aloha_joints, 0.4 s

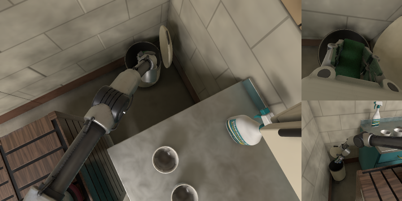R joints -35 101 37 71 25 79, 848 429 451, 19 63 -76, 96 -28 0, 54. Camera 681 -1 1664, 6 14 -99, 89 -45 -1
[-0.615, 1.757, 0.637, 1.243, 0.441, 1.385, 0.48]

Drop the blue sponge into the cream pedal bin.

[-0.680, 1.932, 0.402, 1.227, 0.349, 1.458, 0.47]
